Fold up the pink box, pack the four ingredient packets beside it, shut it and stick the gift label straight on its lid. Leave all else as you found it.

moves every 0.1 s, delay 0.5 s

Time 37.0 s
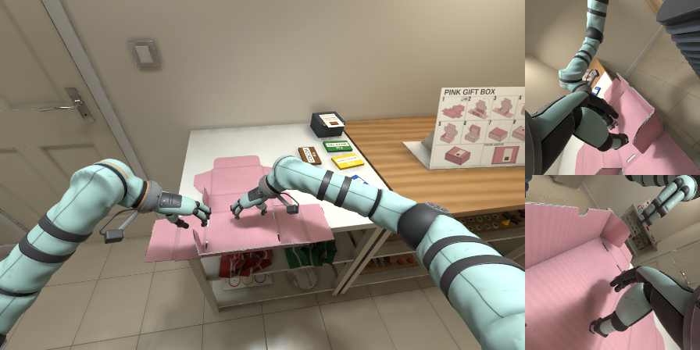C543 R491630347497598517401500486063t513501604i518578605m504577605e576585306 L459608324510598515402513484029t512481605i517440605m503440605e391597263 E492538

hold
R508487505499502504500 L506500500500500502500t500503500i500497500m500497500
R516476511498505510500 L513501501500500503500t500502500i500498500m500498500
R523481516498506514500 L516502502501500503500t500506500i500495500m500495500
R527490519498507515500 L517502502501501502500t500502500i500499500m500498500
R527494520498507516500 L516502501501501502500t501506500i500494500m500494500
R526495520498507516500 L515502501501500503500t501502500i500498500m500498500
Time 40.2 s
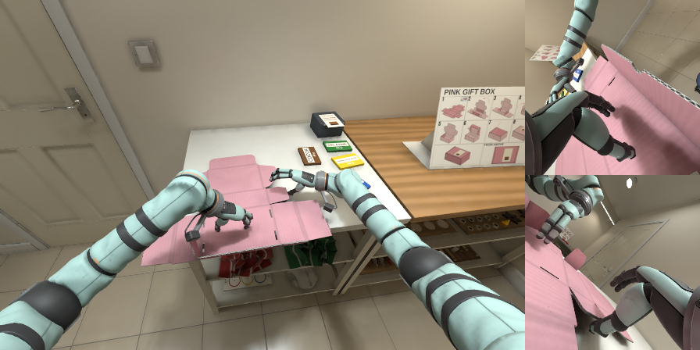C543 R514627373432570520432429519064t513501604i518578605m504577605e578602292 L478627339489598515404494471064t513499605i518422606m503422606e412600276 E492538

R482484501498498487500
R478484501499498484500t501501501 Lt504497501
R477488499500497484500 Lt504493501i500503500m500502499
R477491497500496485500t501502501 Lt503485501i500508500m500504499
R476494496501496485500e494478517 Lt503478500i499513500m500506499
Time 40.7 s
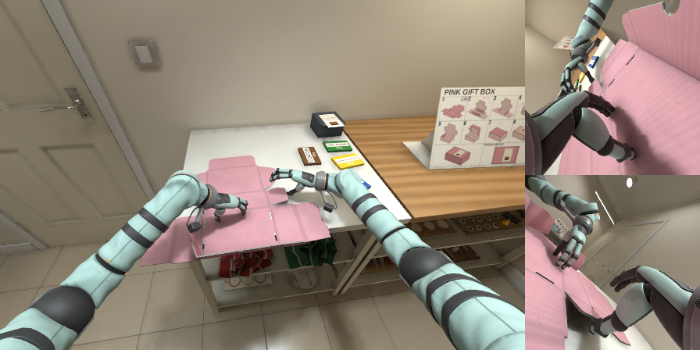C543 R514626373433572519431431520064t512500604i518578605m504577605e578601294 L476634349497598517407503463066t510501604i518422606m503422606e415604275 E492538

R473498496502495484500t500503500 Lt503480500i500512500
R471503495502495485500 Lt503485500i500507500m500501500
R471509495501496487500 Lt502489500i500502500
R473514497499497488500t501502500 Lt502493501i500499501m500497501
R477519498499498492500 Lt502495501i500498501
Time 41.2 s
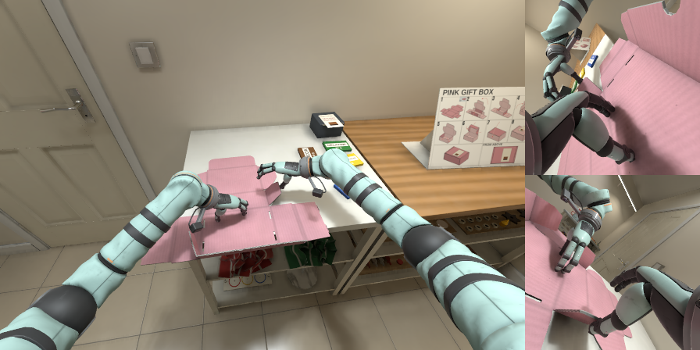C542 R503621373455588515413453516065t513500605i518578605m504577605e578590303 L476634349496598517407502463064t510501604i518423605m503425605e416604276 E492538

R483522498500499495500 Lt502496501i501497500m500497500
R491515499
R497504500 Lt502497501i501496500
Lt502497500i500496500
Lt502497500
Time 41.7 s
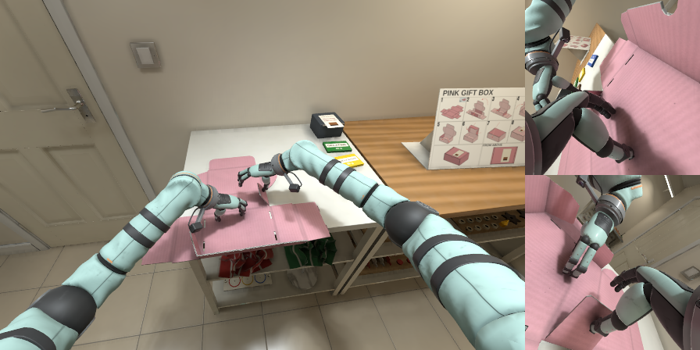C542 R489626371478597514403477508063t513502605i518578605m504577605e566585309 L476634349496598517407503463059t511499604i517428606m503426605e416604276 E492538

Lt502498500
hold
R500500501t500501500 Li500495500
R499500502t500500499
L499509500
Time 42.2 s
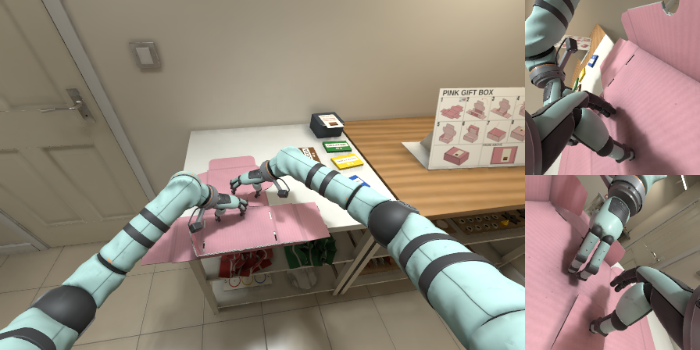C542 R486631370481597514402480508063t513502605i518578605m504577605e562586309 L476634349496598517407503463061t511500604i517428606m503424605e416604276 E492538

R500500501
Rt500500501
hold
R500498501499499499500t500504501i500497501m500499500
R500496501498495498500t500513500i500492501m500496500
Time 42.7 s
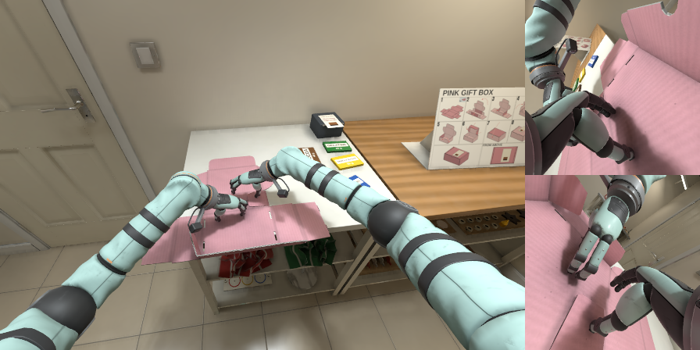C542 R486631370481597514402480508063t513501604i518578605m504577605e562586309 L476634349497598517407503463062t511500604i517427606m503424605e416604276 E492538

R501493501498492497500t501524498i499485500m500493499
R501492501498492497500t502535493i499478498m500488499
R501492501498493498500t502531491i499479496m500487498
R503493501499495498500t499487501i501505500m500498501
R506494502499497497500t498476504i501510501m500500501
R509495502498499497500t498471505
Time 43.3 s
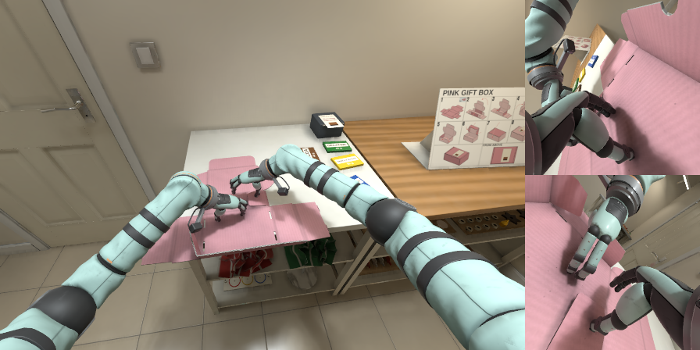C542 R486630370482598511402482503054t513508605i518573606m504575605e559583310 L476634349497598517407503463062t511500604i517427606m503424605e416604276 E492538

R512499503498500497500i500501500m500497500
R514501503499500497500t499477502i500498500
R515503503498501497500t500489502i500495500m500495500
R515505503498501498500t500494502i500499500m499500500 L500509501
R511501504498500499500t501514498i500495499m500498499
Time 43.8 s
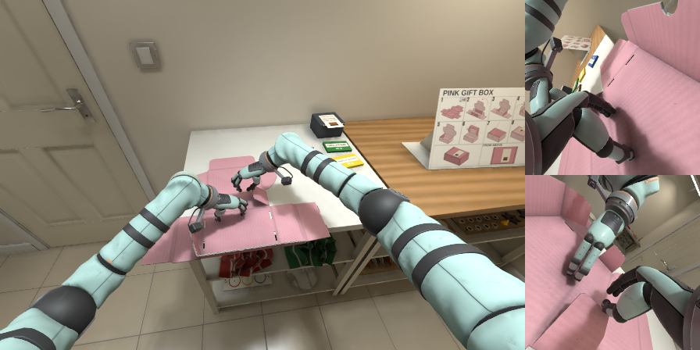C542 R487625371486599507401486494024t514529602i518565605m504566605e557579313 L476634350497598517407503463062t510499604i517425606m503424605e416604276 E492538

R510497502499500498500t503529492i500487497m500494498
R509497501499500498500t500502500i500496500m500495500
R509498501499500498500t499497502i500498501
R509498502499500498500t499492504i500500502m500497501
R510498503499500497500m500496501
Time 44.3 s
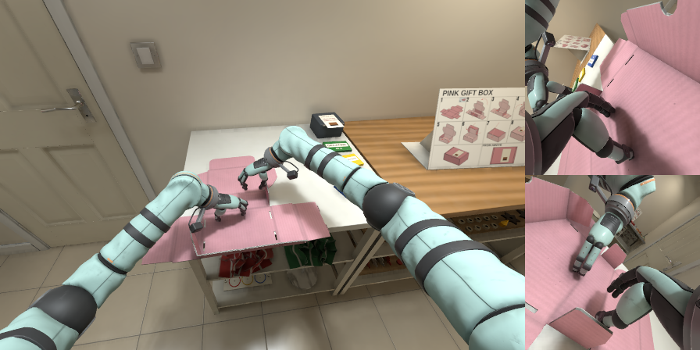C542 R493625371491600504400491495034t513516604i518562605m503563605e558577313 L476634349496598517407503463063t511500604i517426606m503424605e416604276 E492538

R510499503498499497500t500503500i500495500m500495500
R511499503498497496500t500504500i500494500m500495500
R509499502499497497500m500494500
R504499501499499498500t501509498i500494498m500497499
Rt500501500i500499500m500498500
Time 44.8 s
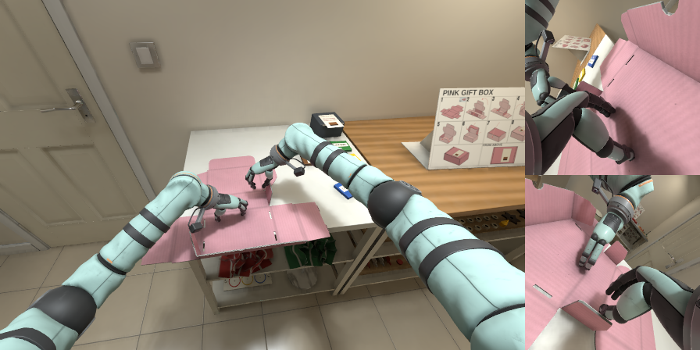C542 R499624372495600503400495495018t513526604i518556605m503557605e560576313 L476634349496598517407503463063t511500604i517426606m503424605e416604276 E492538

R499500500500500500500m500499500
Rt499501501i500498501m500496501
Ri500495500m500495500
R500499500t500504500i500494500m500495500
Rt500504500i500495500
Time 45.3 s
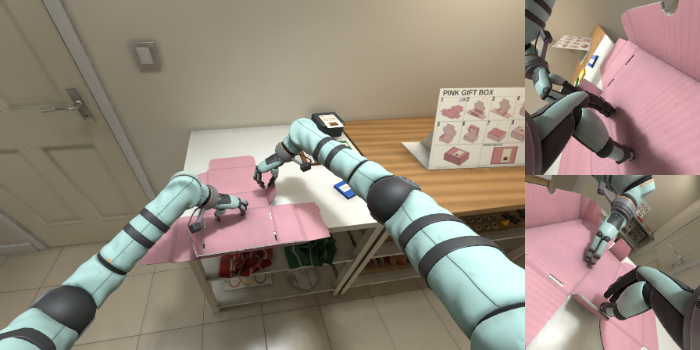C542 R503623373500600500400500492004t513532604i518548605m503550605e559574314 L476634349496598517407503463063t511500604i517426606m503424605e416604276 E492538

R501496496499500500500t501510496i499493497m500496498
R502490487497500499500t503523489i498484492m501492496
R503488481495500499500t504528485i498481490m501490495
R504490477494501499500t503518492i499487494m500494497e522498498
R502494476494504499500t502507497i499494497m499498499
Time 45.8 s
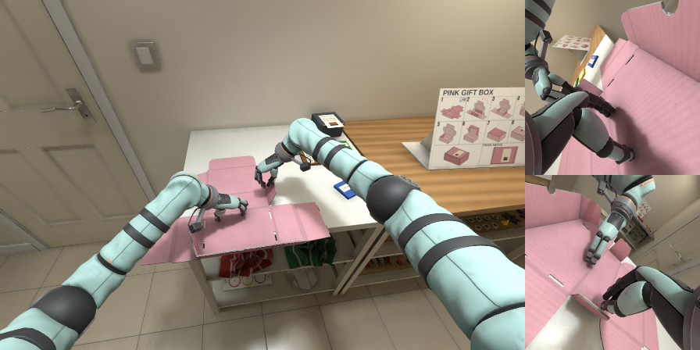C542 R503624373500600500400500492000t513534605i518545606m503545605e559574314 L476634349496598517407503463063t511500604i517425606m503424605e416604276 E492538

R500498476494508499500t501498500i501499500m499501501
R498501478494512498500t502498500i503498500
R495503482495515498500
R493505486497517498500i500498499
R493506490497518497500
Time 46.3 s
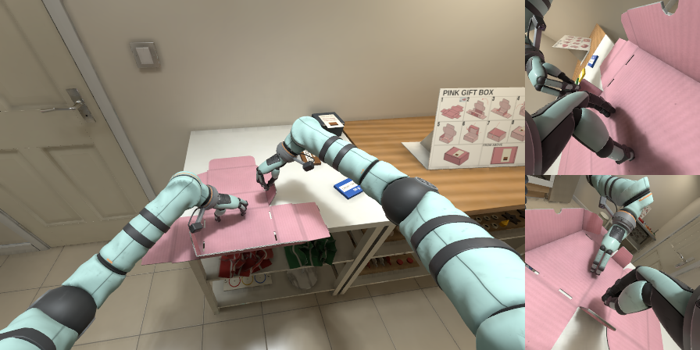C542 R504619364501600494400501494000t511540603i516543605m504542604e570574312 L476634349496598517407503463063t511500604i517425606m503424605e416604276 E492538

R493506493497518497500
R492506494498517497500
R494507494498515497500m500499500
R496508493498511498500
R497509495498507499500
